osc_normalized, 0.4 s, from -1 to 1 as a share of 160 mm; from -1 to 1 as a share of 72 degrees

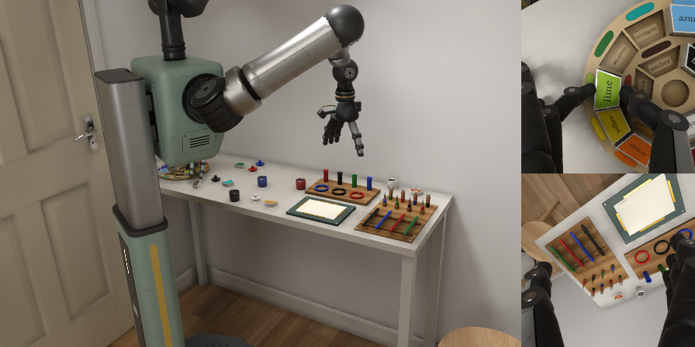R 522 -155 274, 0 0 -100, 0 100 0, 126, tips 0 -75 145, 23 74 147, 0 74 147, -23 74 147. L 242 547 32, -42 -2 -91, 5 100 -5, 24, tips 0 21 144, 23 -88 140, 0 -21 147, -23 -82 142. Base. Camera -399 -1347 797, 43 82 -38, 88 -48 -6

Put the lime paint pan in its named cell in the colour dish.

[0.000, 0.000, 0.000, 0.000, 0.000, 0.000, -1.00, 0.000, 0.000, 0.000, 0.000, 0.000, 0.000, 0.000, 0.000, 0.000, 0.000, 0.000, 0.000, 0.004, -0.004, -0.008, 0.000, 0.000, 0.000, 0.59, 0.000, 0.037, 0.011, 0.000, 0.008, 0.007, 0.000, -0.061, 0.021, 0.000, 0.001, 0.007, 0.000, 0.000, 0.000]
